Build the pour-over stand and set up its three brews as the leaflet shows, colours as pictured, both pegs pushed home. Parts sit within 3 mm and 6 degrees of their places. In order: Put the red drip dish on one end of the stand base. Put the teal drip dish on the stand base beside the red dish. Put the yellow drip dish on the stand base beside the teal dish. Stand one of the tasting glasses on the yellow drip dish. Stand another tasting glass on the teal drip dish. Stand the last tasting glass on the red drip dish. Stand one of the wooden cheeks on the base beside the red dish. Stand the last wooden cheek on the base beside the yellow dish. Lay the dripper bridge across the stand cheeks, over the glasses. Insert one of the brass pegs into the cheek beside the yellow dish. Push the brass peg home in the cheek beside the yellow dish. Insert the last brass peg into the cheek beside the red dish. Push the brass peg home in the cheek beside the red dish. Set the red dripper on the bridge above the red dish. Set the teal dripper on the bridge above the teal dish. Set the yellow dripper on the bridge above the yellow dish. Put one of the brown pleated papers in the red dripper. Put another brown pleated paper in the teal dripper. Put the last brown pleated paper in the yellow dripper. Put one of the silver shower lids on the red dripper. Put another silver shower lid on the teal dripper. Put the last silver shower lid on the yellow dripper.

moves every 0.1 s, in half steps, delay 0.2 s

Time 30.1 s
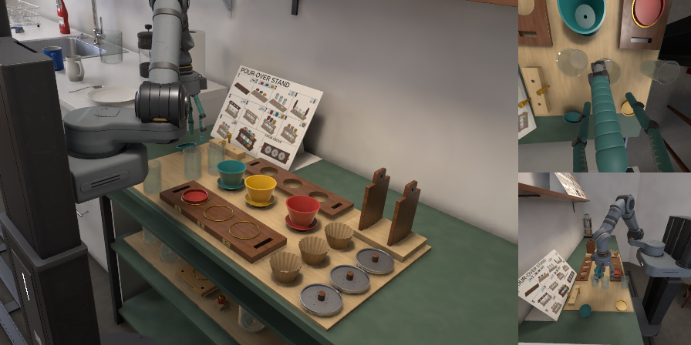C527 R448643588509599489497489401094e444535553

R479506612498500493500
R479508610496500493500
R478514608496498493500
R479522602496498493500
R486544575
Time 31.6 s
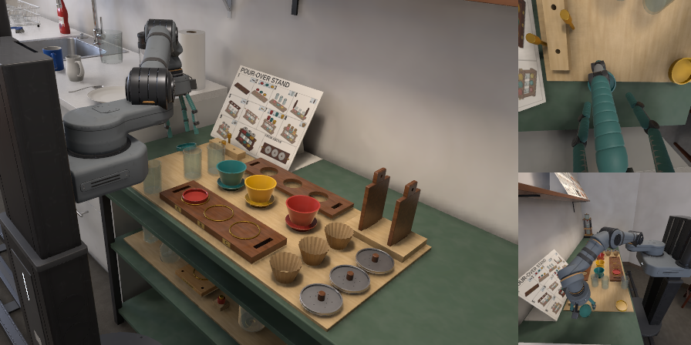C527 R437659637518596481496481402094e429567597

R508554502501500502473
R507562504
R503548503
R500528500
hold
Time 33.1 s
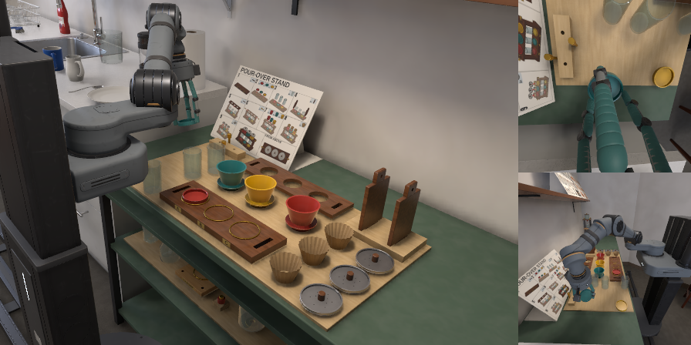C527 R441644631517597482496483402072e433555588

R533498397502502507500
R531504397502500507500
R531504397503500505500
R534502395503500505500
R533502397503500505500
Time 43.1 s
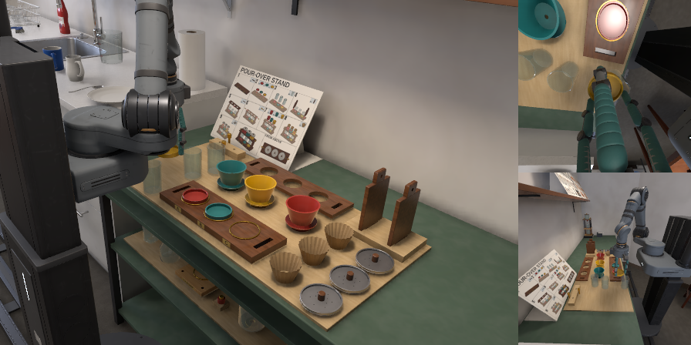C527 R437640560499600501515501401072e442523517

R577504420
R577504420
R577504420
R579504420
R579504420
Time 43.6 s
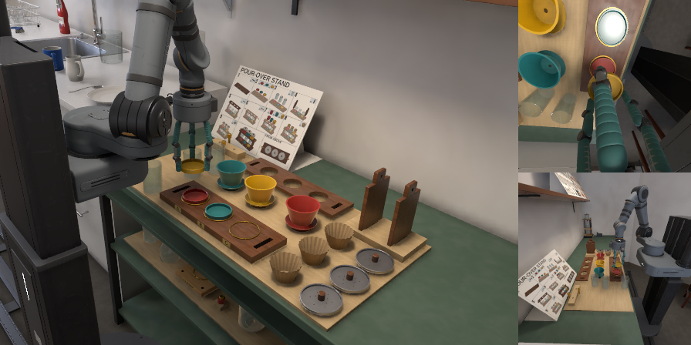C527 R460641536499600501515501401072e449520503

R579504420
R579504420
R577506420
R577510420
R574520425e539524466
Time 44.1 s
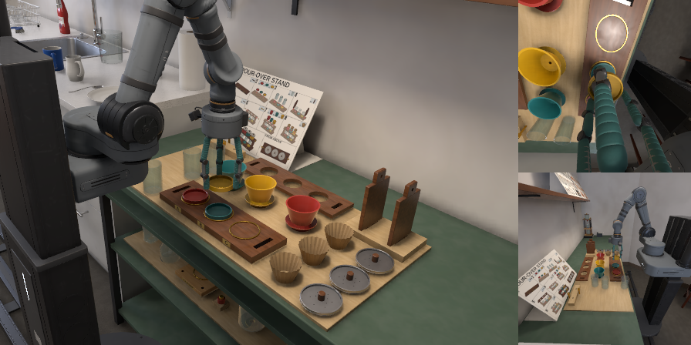C527 R479643517499600501515501401072e457521491

R554542447
R530560470
R515554491
R504536501
R500518502
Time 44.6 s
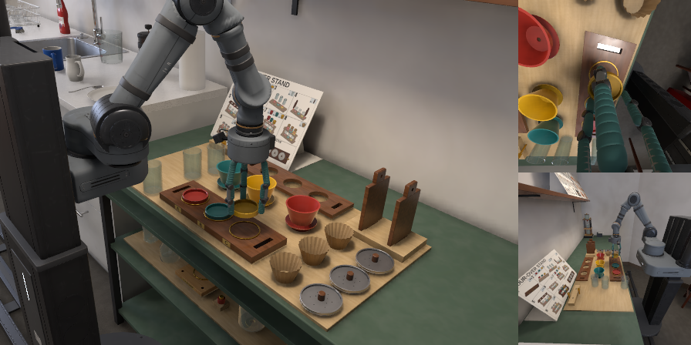C527 R496650499499600501515501401072e469528485

R500510502
R501506502
hold
R500500500
hold
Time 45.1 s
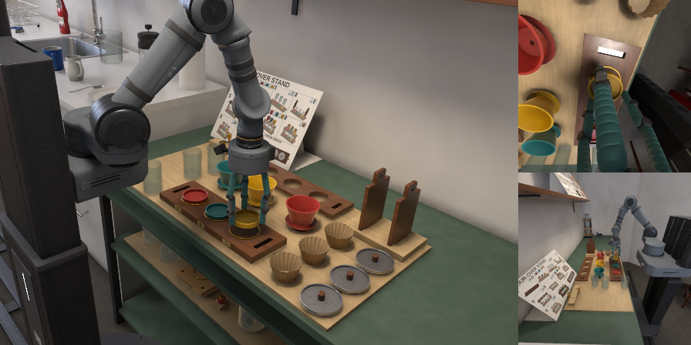C527 R497657499500600500515500401072e473531487

hold
R497520497
R493538496
R495536497
R498522500e522512512
R500510500
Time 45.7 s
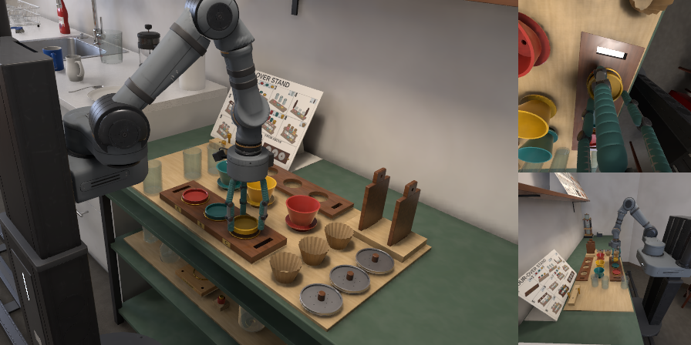C527 R496662499499600500515500401072e476534488

hold
hold
hold
R500500500500500500513
hold
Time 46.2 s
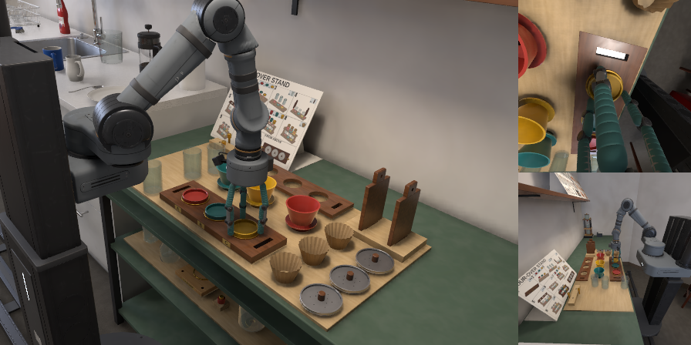C527 R496664498500600500515500401072e478535490

hold
hold
hold
hold
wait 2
R487476511500498500495
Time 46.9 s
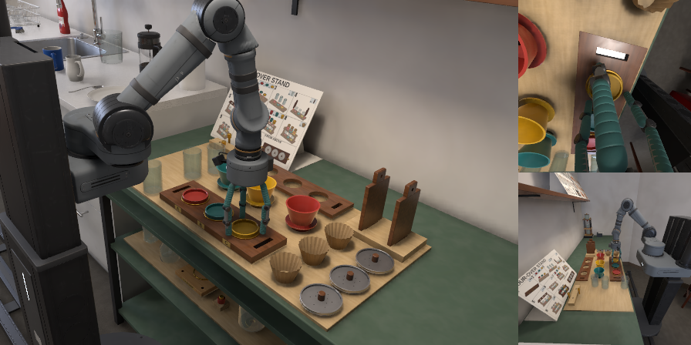C527 R496664498500600500515500401085e478535490

R471454526
R446454544500500500500
R426466558
R418472566e435474529
R417472568e428480524
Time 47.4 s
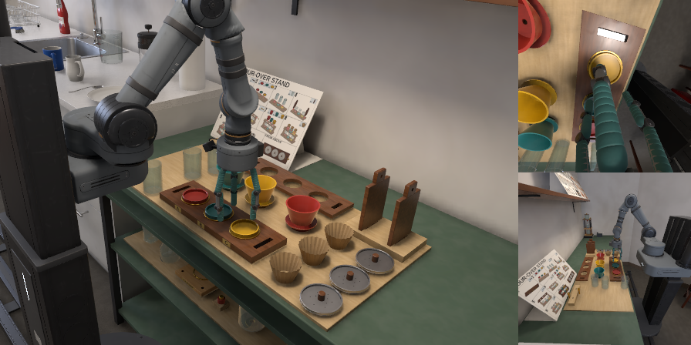C527 R488656505500600500515500401080e471529492

R414472567e431482520
R414472567e439482520
R417472568e446486518
R417472568
R415472570
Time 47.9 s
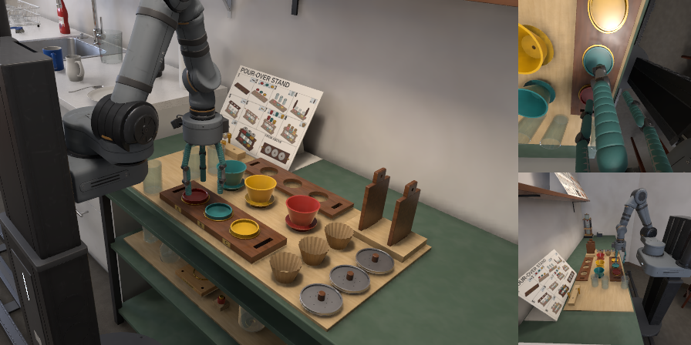C527 R465649523501600500515500401080e453523499

R415472568
R415472570
R415472570
R415472570e485494537
R418476566e493492548
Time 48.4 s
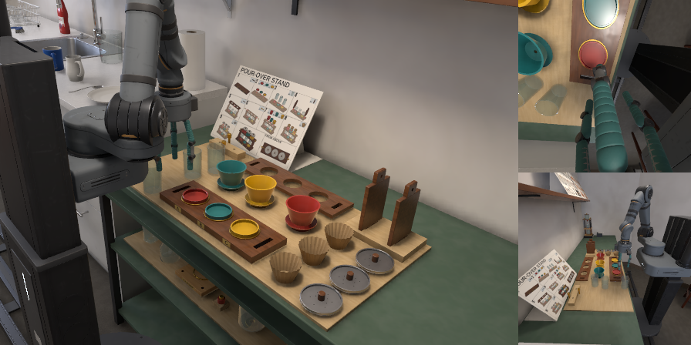C527 R443641540501600500515500401080e441521504

R430492557e491498553
R446508542e487504552
R470518523501500502500e490506541
R490524508
R500520500
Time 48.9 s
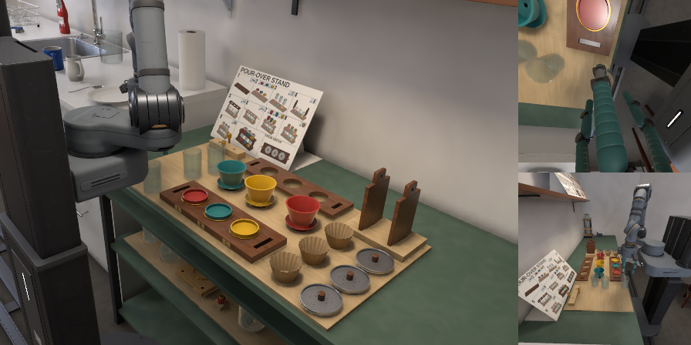C527 R425638554500600500515500401080e437520517

R500512498
hold
R500502500
hold
hold
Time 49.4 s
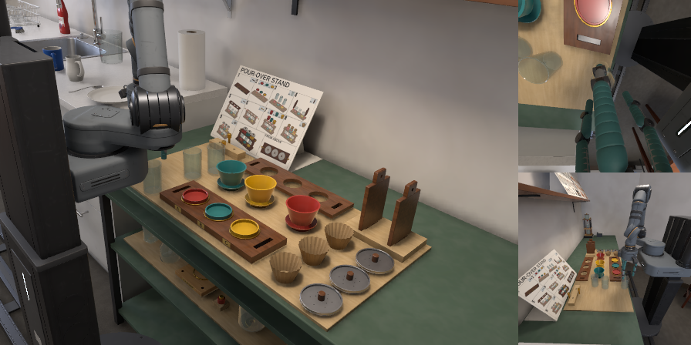C527 R424642555500600500515500401080e436522520

hold
R504520501
R506542501
R504550501
R502546500500500500469
R500540500
R500532500
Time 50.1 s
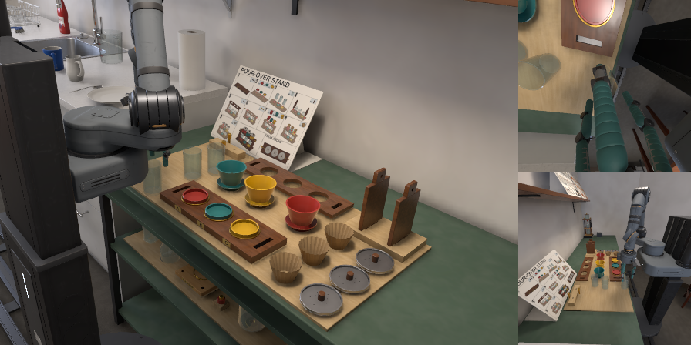C527 R425648555500600500515500401080e434525526

R500518500
hold
hold
hold
R500468500
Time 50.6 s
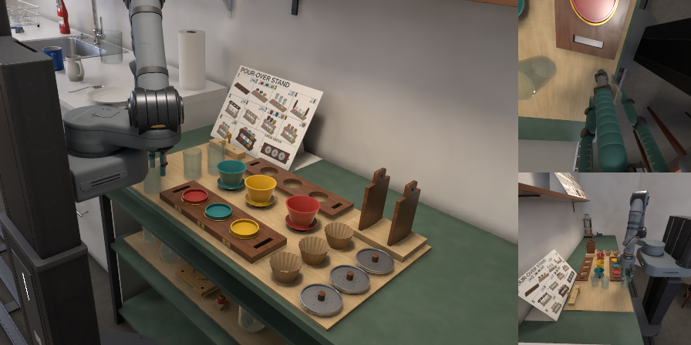C527 R425656555500600500515500401057e433529531

R503436497
R518418486
R538420470
R559442453
R574470440
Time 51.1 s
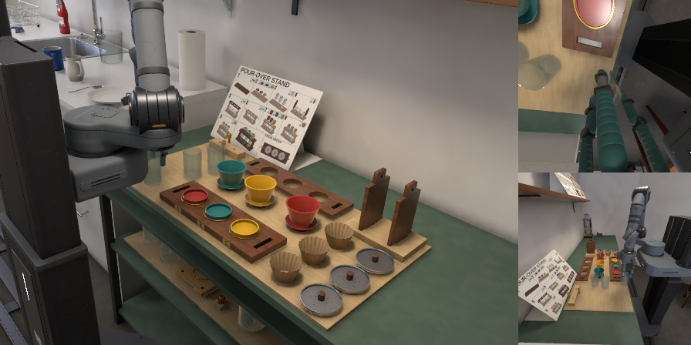C527 R427645554499600501515501401057e436523522

R582486434e521492429
R582492434e511498431
R582492434e507500438
R585494432e508498442
R585494432e514496452
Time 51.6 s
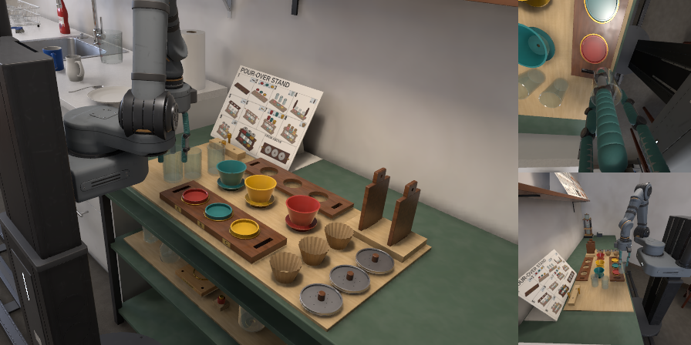C527 R446637539499600501515501401057e444517501

R583494432
R582492434
R585492432
R585492432
R585494432
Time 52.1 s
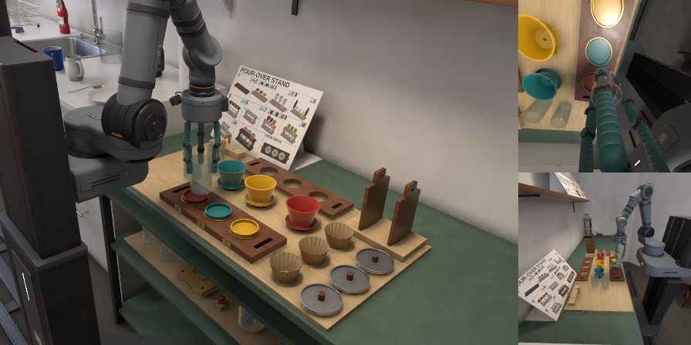C527 R468635522498600501515502401057e448517489

R585494432
R582496434
R569508445
R551520459
R528526478
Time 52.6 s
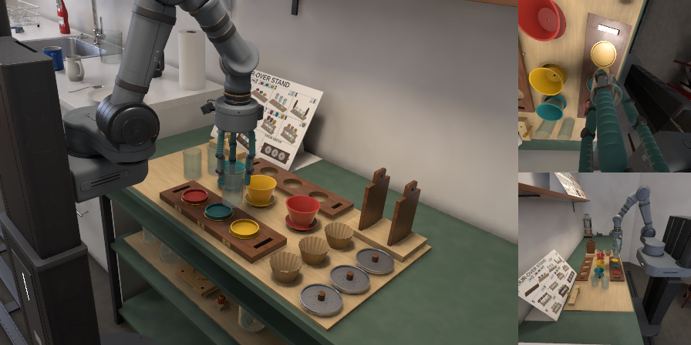C527 R490633504498600501515502401057e455518482

R508524492
R500518498
R500510500
R500506500
hold
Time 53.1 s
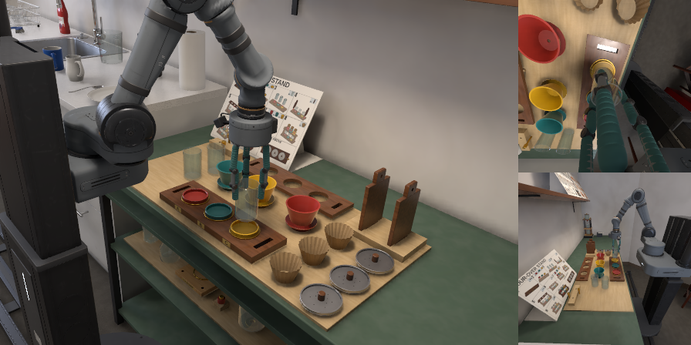C527 R497639499499600501515501401057e462521482

hold
hold
R498518500
R496536499
R498536500
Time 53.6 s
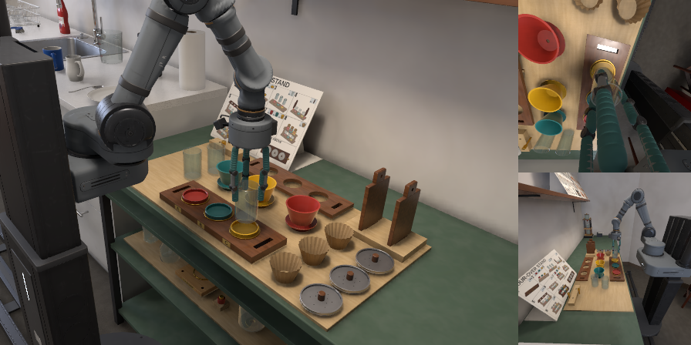C527 R497640499500600501515501401057e462522482

R500526500e512516503
R500518500
R498514500
hold
hold
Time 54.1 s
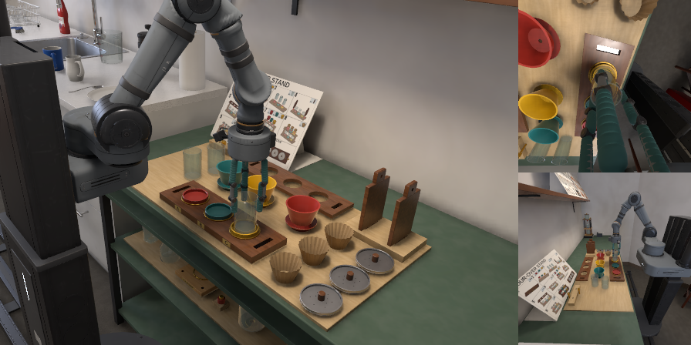C527 R496648499499600501515501401057e467526484

R500502500500500500514
hold
hold
hold
hold
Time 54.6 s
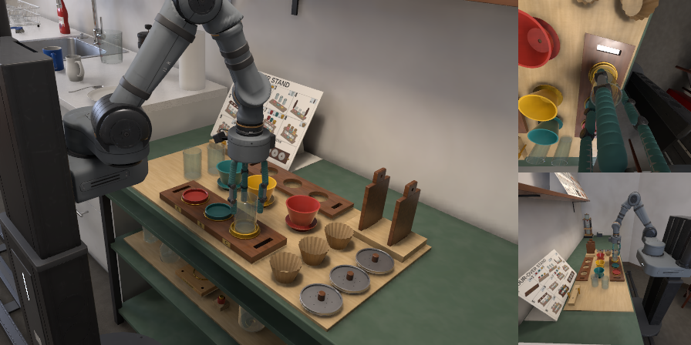C527 R496649499499600501515501401064e468526485

hold
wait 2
R500466500
R497434503500500500509
R488422524
R474430549
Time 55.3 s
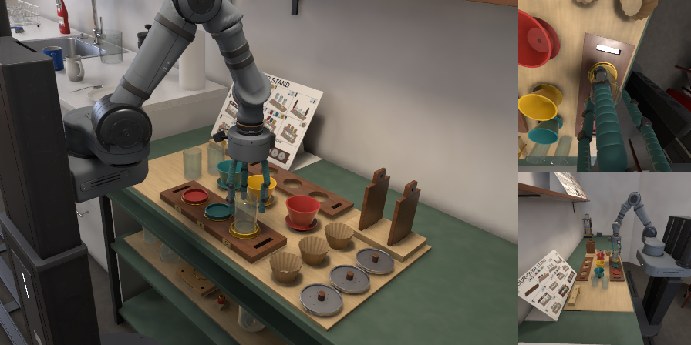C527 R496647499499600501515501401071e466525484

R463458575
R453488591
R450502597
R450504597
R448502596
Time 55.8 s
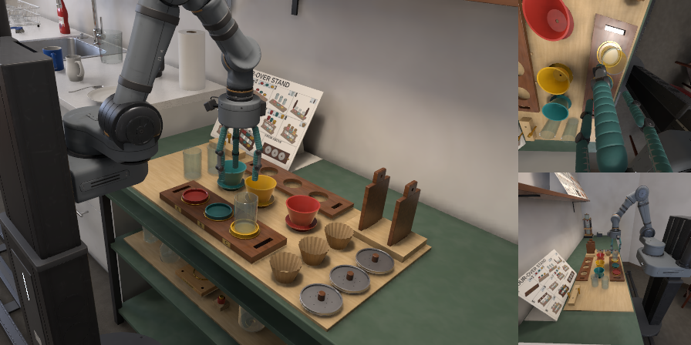C527 R488633513500600500515500401080e455518487

R448504596
R450504595
R450504595
R448502594e492512558
R448502596e490518559
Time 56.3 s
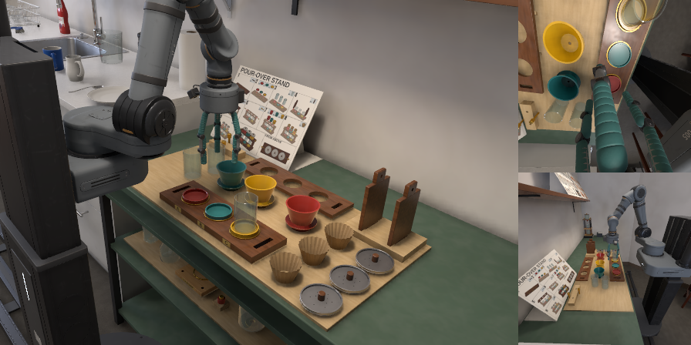C527 R475634538500600500515500401080e454519502

R448504594
R450504595
R452504597
R451506593
R459516576
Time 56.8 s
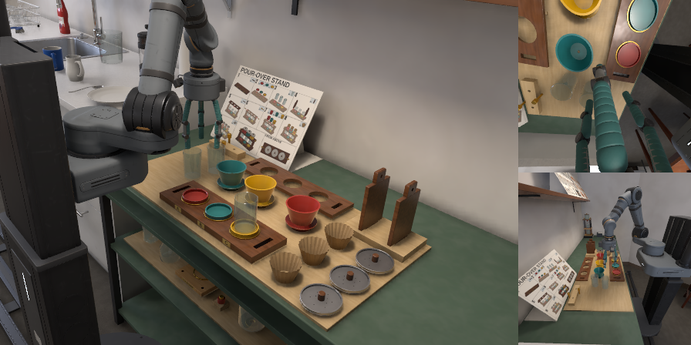C527 R460635564500600500515500401080e452523520

R472528555
R487530528
R496526509
R500518498
R500512498
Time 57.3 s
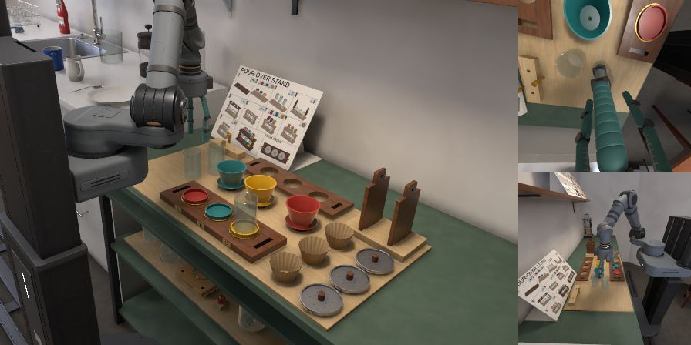C527 R451640581500600499515499401080e449529536

hold
R500502500
hold
hold
R504520499
R506540499
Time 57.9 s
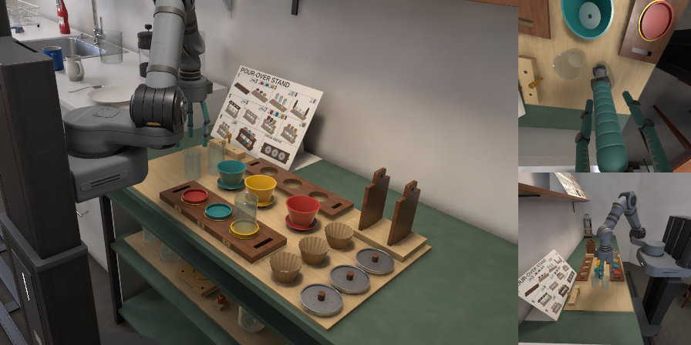C527 R451643581499600500515500401080e449530537

R506548499
R502546500500500500469
R500540500
R500532500
R500518500
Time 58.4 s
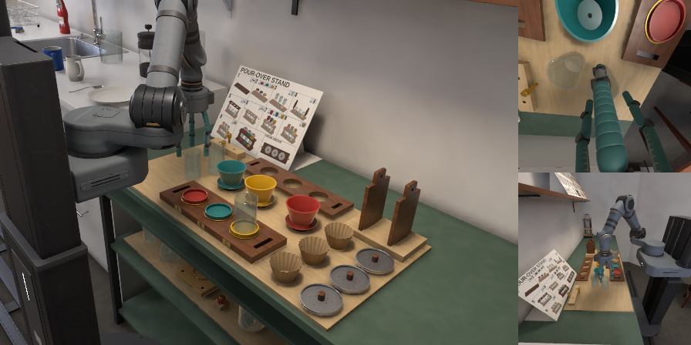C527 R452651581499600500515500401080e450535542

hold
R500500498
hold
hold
hold
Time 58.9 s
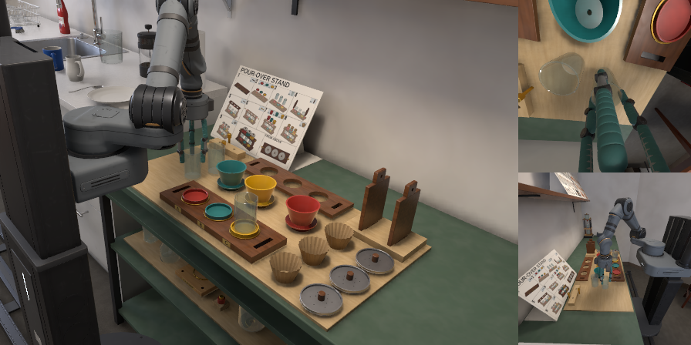C527 R452656581499600500515500401058e450537544

R500468500
R500434500
R501410496
R505402489
R511406472
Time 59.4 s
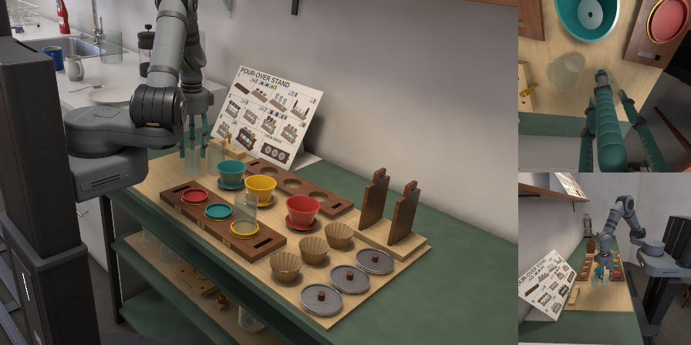C527 R452650581499600500515501401057e450533541

R520418451
R530444427
R536470412
R538492404
R538506404
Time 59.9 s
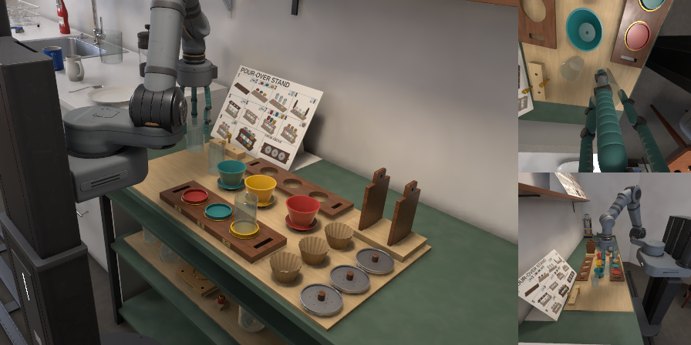C527 R455629573499600501515501401057e450521522

R538512402
R540512405
R540512403
R538512402
R538512402
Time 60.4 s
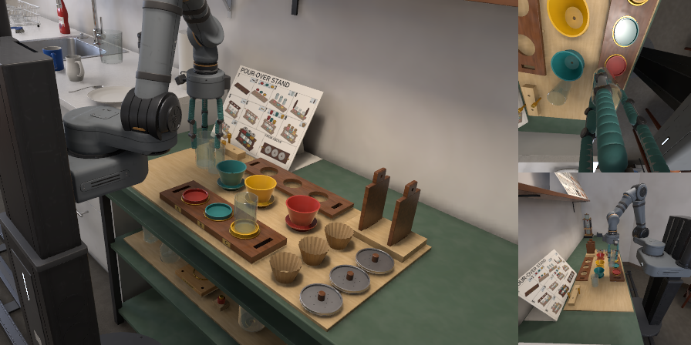C527 R466628548499600501515501401057e451517503

R537514408
R531524423
R522532446
R511532472e516516502
R504526493
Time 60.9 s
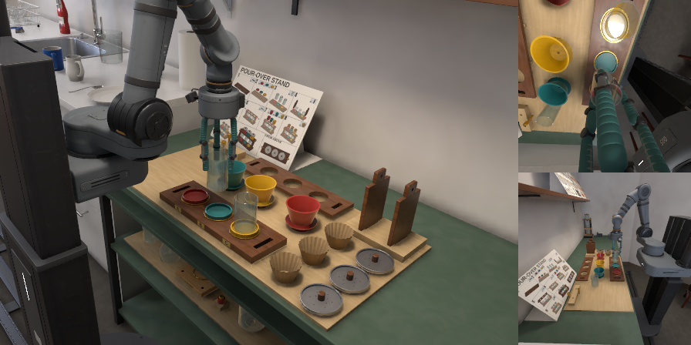C527 R476632523499600501515501401057e452517490

R498518500
R500510500
R502504500
R500502500
hold
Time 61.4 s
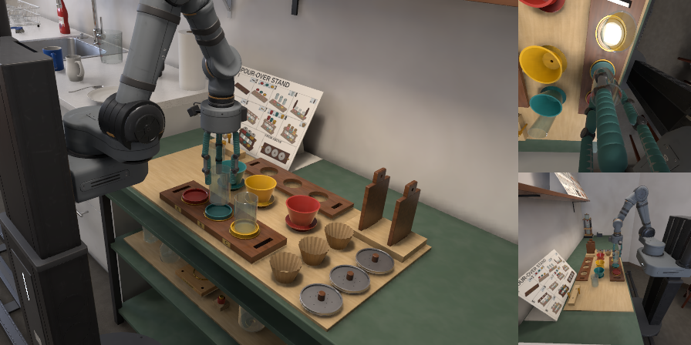C527 R478640518499600500515500401057e454519491

hold
hold
R498518500
R496536499
R496536499
R498524500e506516510
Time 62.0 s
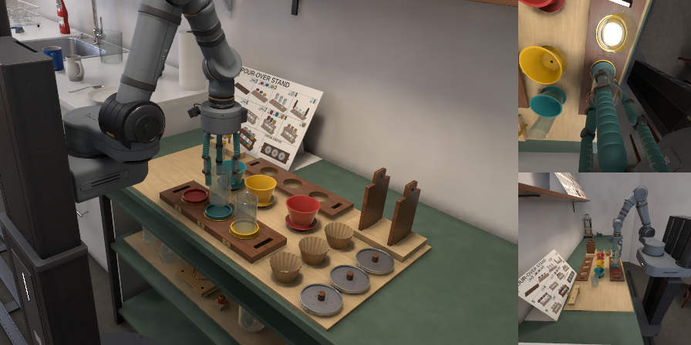C527 R478641518499600500515500401057e456520493

R498518500e503514505
R500512500
R500506500
R500502500
hold
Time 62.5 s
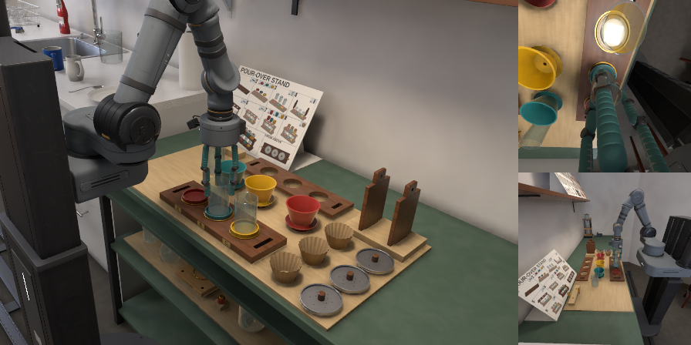C527 R478649518500600500515500401057e459524496

hold
R500500500500500500513
hold
hold
hold
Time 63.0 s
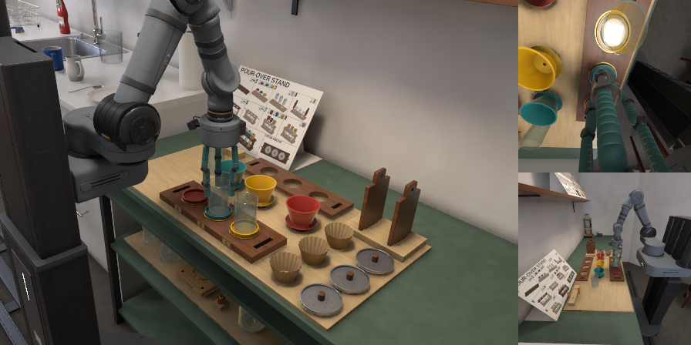C527 R478649518499600500515500401057e459524496

hold
hold
hold
hold
R500466500
R501432506500500500509
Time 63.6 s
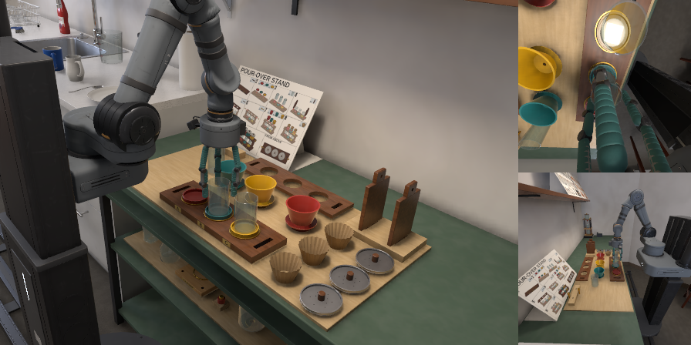C527 R478649517499600500515500401071e459524496

R496420532
R494432560
R493462589
R490492607
R489504615
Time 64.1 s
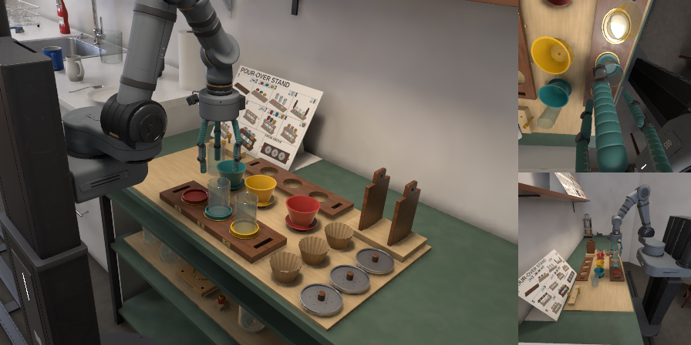C527 R477633526500600501515501401080e452518491

R487504612
R487504612
R488506610
R489506611
R489504613
